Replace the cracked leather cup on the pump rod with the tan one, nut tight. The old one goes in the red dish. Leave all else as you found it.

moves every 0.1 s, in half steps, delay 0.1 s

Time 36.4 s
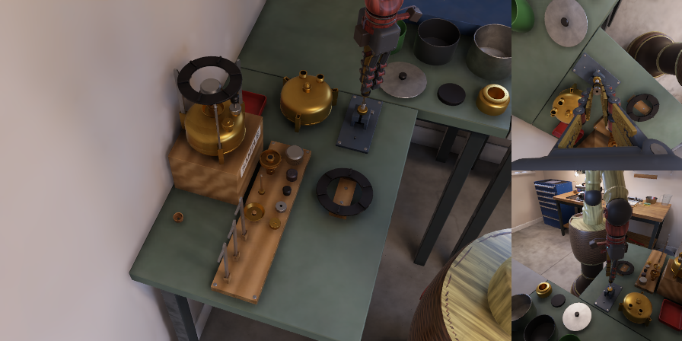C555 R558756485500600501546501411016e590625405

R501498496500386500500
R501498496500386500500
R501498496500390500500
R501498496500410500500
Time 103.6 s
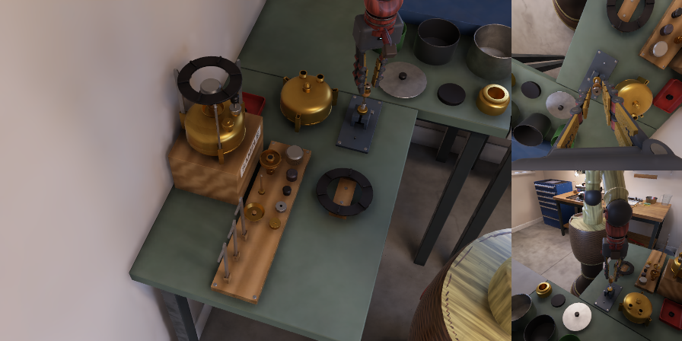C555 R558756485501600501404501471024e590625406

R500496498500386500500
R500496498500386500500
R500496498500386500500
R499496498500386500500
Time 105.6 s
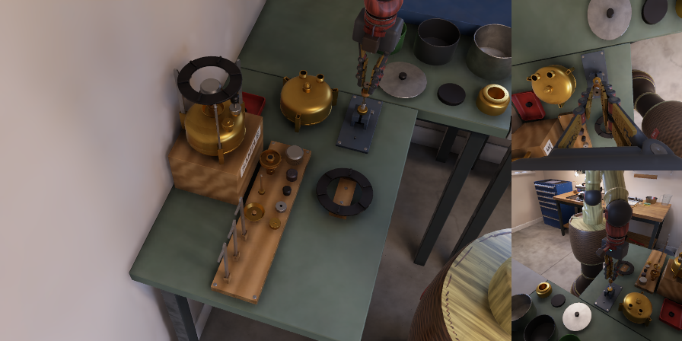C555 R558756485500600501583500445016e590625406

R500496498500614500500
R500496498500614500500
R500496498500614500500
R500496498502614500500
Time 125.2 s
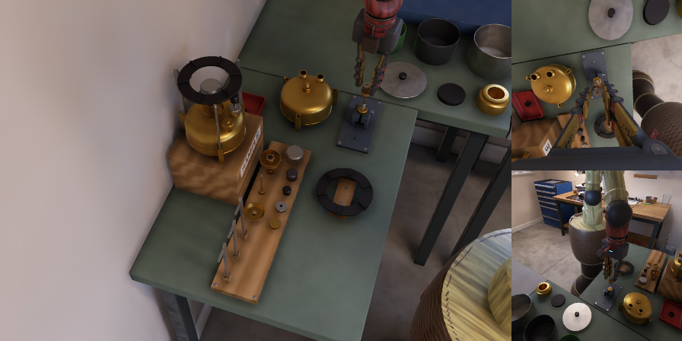C555 R558757485501600500594500465024e589625406

R501496496500434500500
R501496496500464500500
R500496498
hold
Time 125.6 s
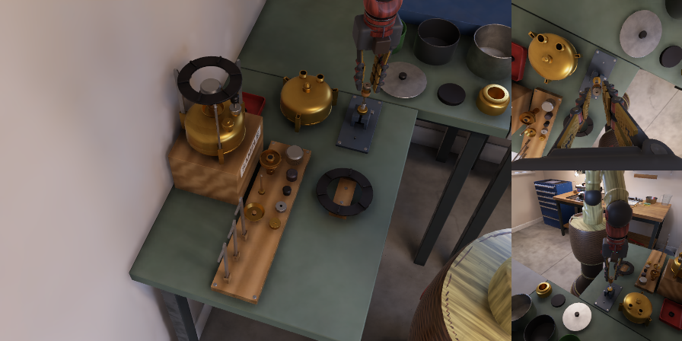C555 R558757484501600500599499514024e589625406

R500498498502500500476
hold
hold
hold
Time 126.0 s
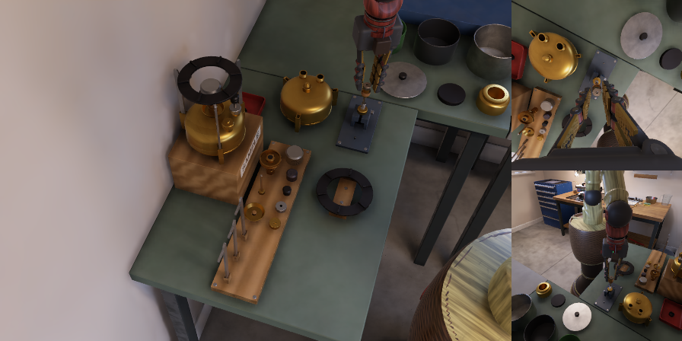C555 R558757485501600501599499515024e589625406

hold
hold
hold
hold
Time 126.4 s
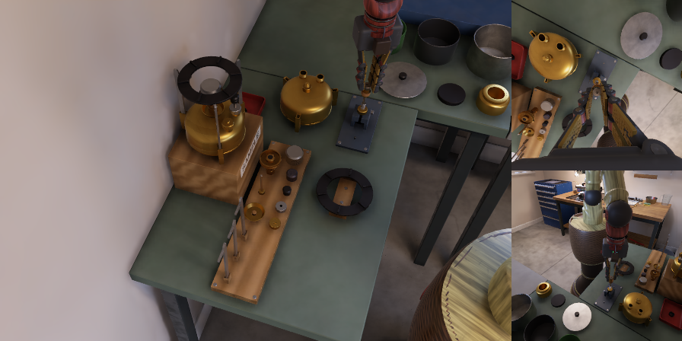C555 R558757485501600501599499515016e589625406

hold
hold
R500496498500524500500
R500496498500548500500
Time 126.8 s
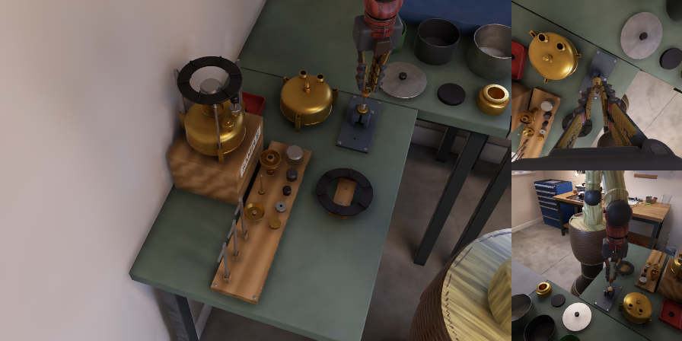C555 R558757485501600501599499515016e589625406

R500496498500566500500
R500496498500576500500
R500496498500582500500
R500496498500582500500
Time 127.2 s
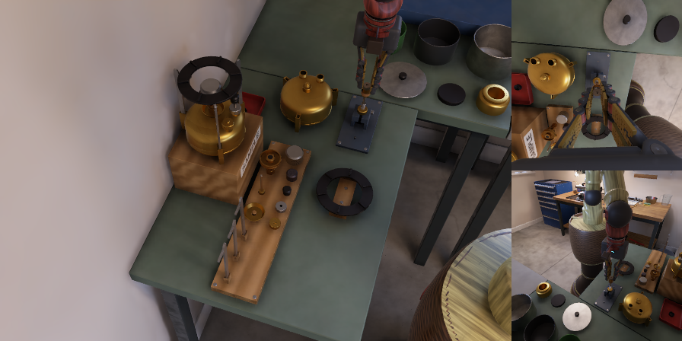C555 R558757485501600501596500471016e589625406

R500496498500582500500
R500496498500582500500
R500496498500582500500
R500496498500582500500
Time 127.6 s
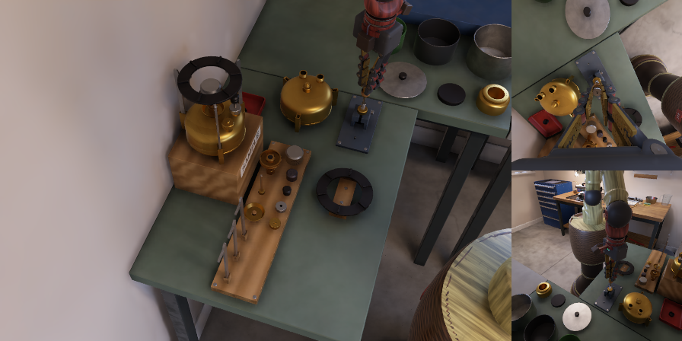C555 R558757485500600500563500422016e590625406

R500496498500582500500
R500496498500582500500
R500496498500582500500
R500496498500582500500
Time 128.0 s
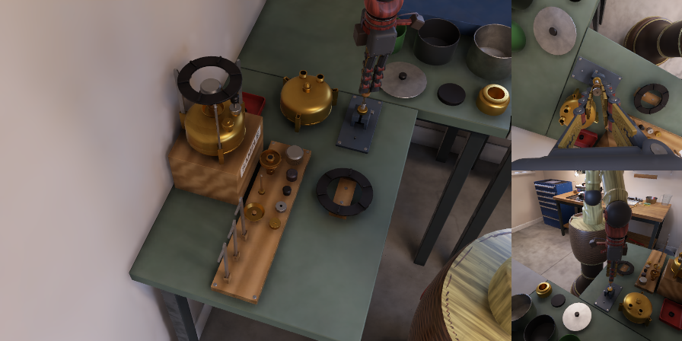C555 R558757485500600500508500400016e590625406

R500496498500582500500
R500494498500582498500
R500494498500582498500
R500494498502580500500
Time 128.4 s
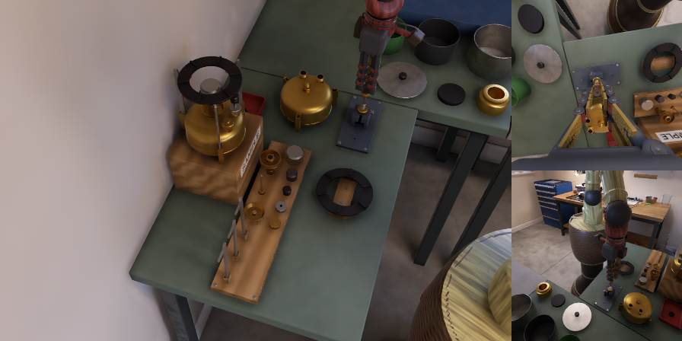C555 R558757485500600500450500413016e590625406

R500494498502582500500
R500496498502580500500
R500496498500560500500
R500496498500540500500
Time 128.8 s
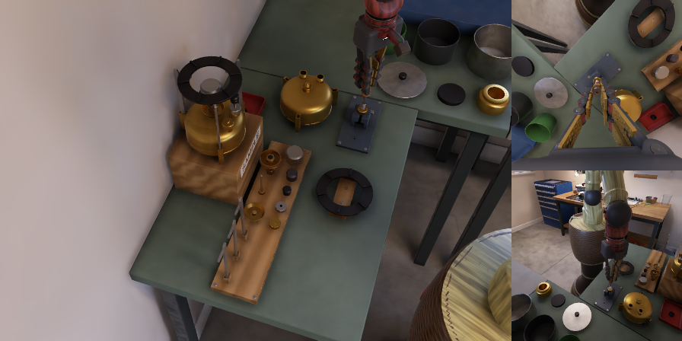C555 R558757485501600501411501455016e590625406

R500496498500494500500
hold
hold
hold
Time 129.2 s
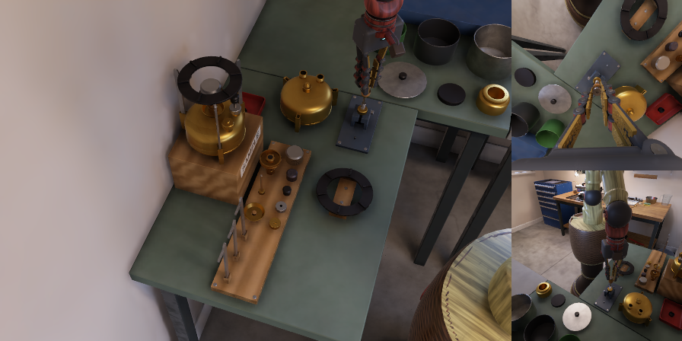C555 R558757485501600500408501462016e590625406

hold
R500496498502520500500
R500496500502544500500
R500496500502562500500
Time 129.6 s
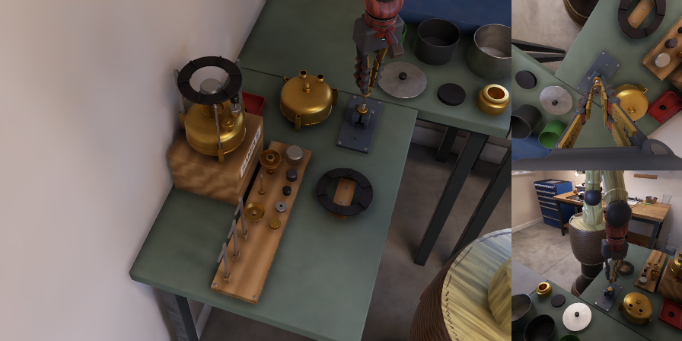C555 R558757485500600501405501470016e590625406

R500496502502572500500
R502496500502576500500
R502496500502576500500
R502496500502576500500
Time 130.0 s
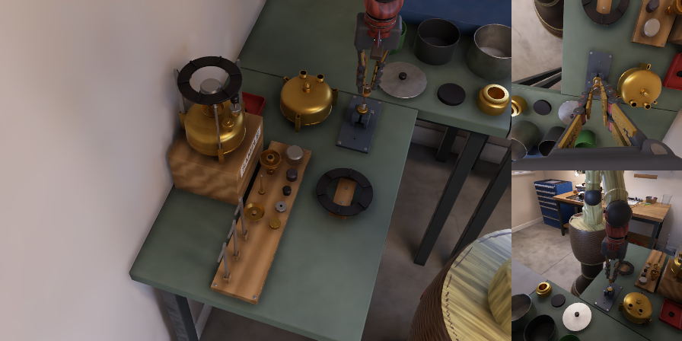C555 R558757484501600501402500520015e590625406

R502496500500576500500
R504496501500568500500
R503496503502558500500
R504496501502534500500
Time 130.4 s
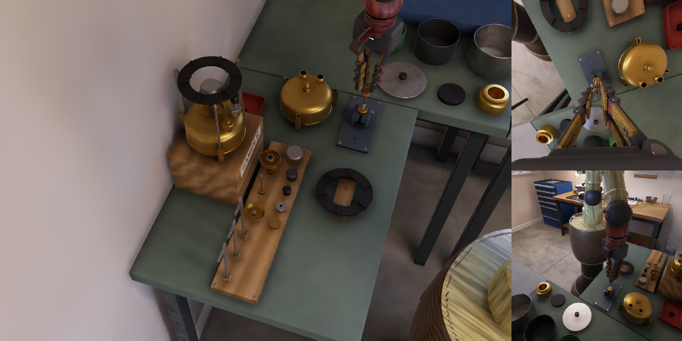C555 R558757484501600500423500564016e590625406

R502496500502514500500
hold
hold
R500496498500500500500
hold
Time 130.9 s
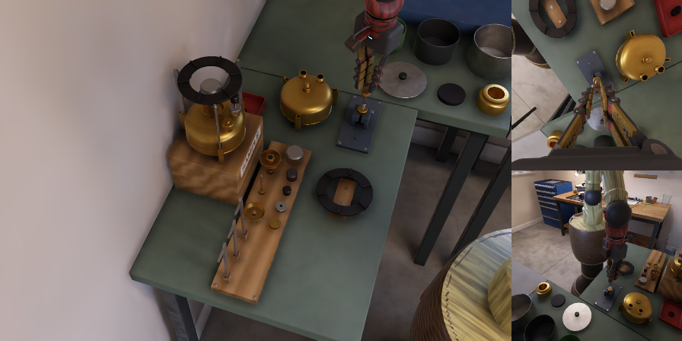C555 R558757484500600501430500572015e590625406

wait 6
R500496498500500500512
hold
hold
hold
hold
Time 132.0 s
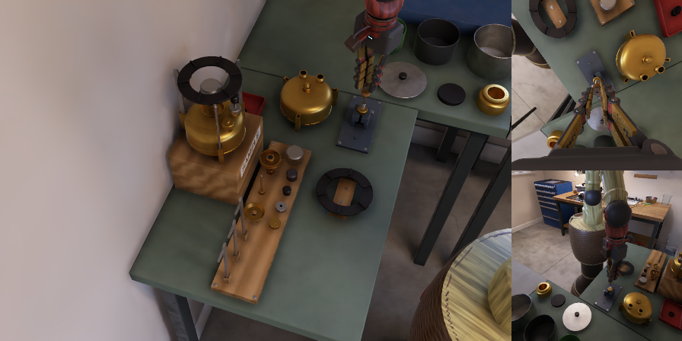C555 R558757484500600500430500572016e590625406

R501498496
R501498496500500500523
R501490496
R502478499502500500500
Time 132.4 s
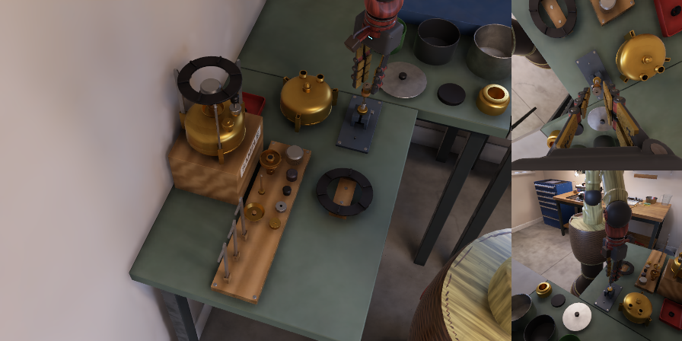C555 R558757485500600500430500572029e590625406

R503458497504496501500
R504438491504492499500
R507436481509484498500
R511448472511472498500
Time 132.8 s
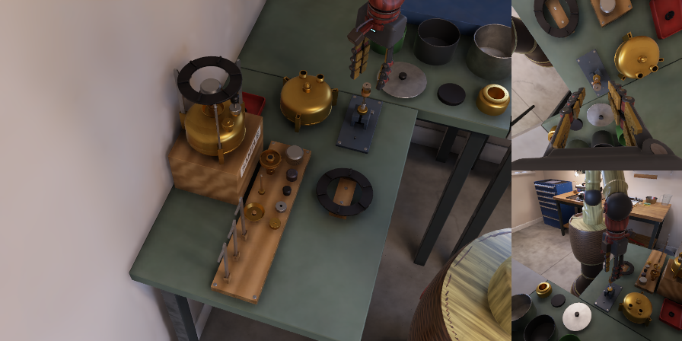C555 R559750484500600503428498570050e591622402

R515462464515464497500
R517468463517458498500
R518470457521452499500
R520466451523446497500
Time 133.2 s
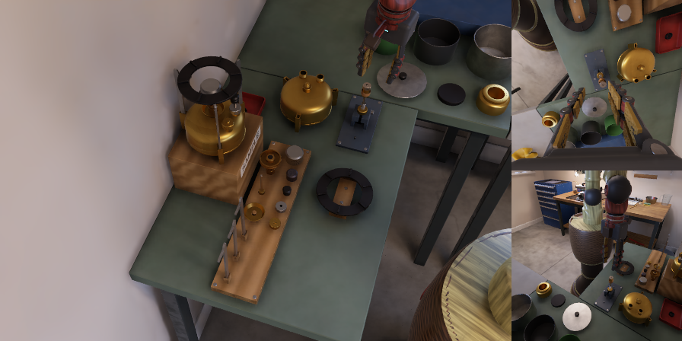C555 R561741478500599513414493550050e596614389

R523464448526442496500
R523462448525442498500
R522466452523446497500
R518470457519452496500
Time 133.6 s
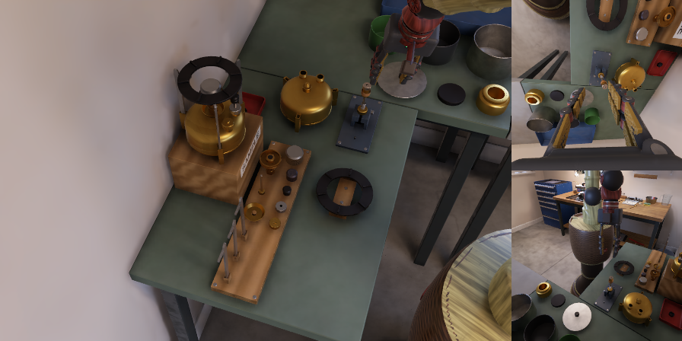C555 R565734467493595530401489509050e605608369

R514476468515462497500
R509484480509476498500
R505490489504488499500
hold
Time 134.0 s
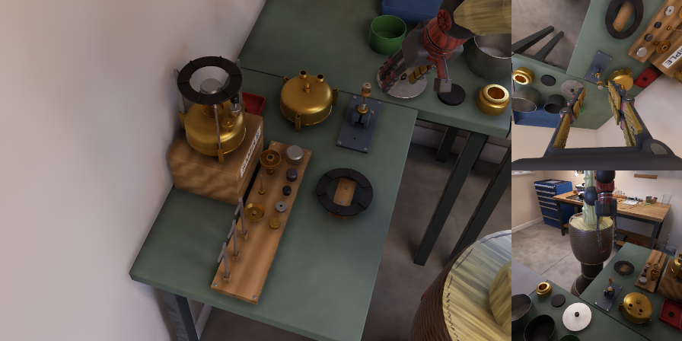C555 R568730460485591538402492480050e611606356

hold
hold
hold
hold
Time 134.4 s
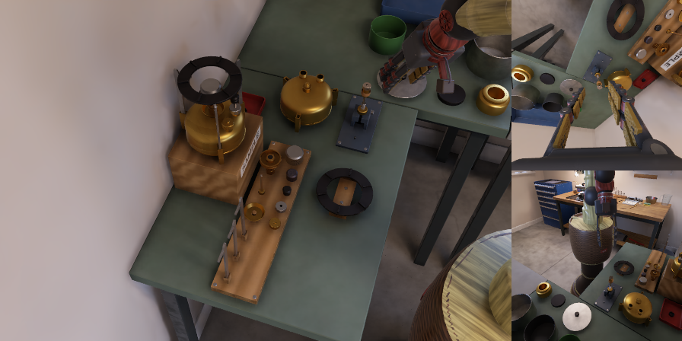C555 R568729460485591538403493479050e611605355

R504498499
hold
R504498499
hold
hold
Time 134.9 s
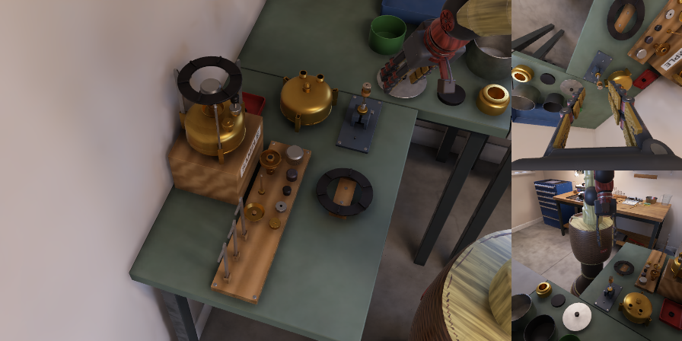C555 R569729460485591538403492479050e611605355

hold
hold
hold
hold
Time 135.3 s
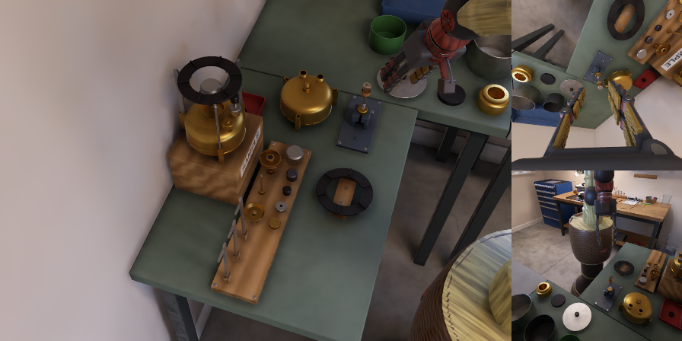C555 R569729460485591538403492479050e611605355

hold
hold
hold
hold
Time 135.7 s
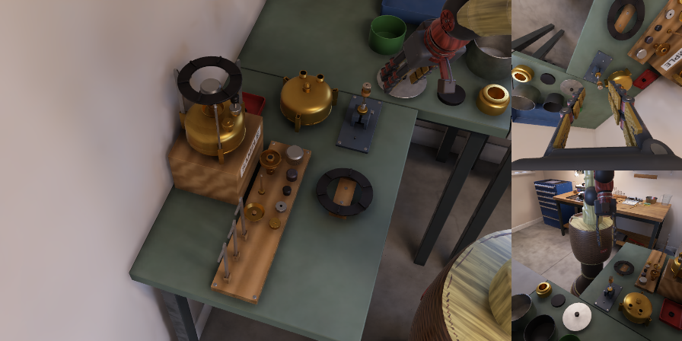C555 R569729460485591538403492479050e611605355

done
